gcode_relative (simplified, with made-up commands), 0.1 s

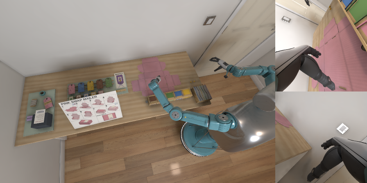R 600 -108 138, 49 11 -87, 85 19 50, 96, tips 15 -12 123, 21 106 124, 4 106 125. L 639 491 66, 39 14 -91, -44 89 -5, 96, tips 15 12 123, 21 -106 124, 4 -106 125. Base. Camera 136 857 1151, 38 -15 -91, -32 -95 2

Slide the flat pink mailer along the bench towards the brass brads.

T2 G91 G1 X1.0 Y1.1 Z-8.9 A0.0 B-0.2 C-0.4 S96.0
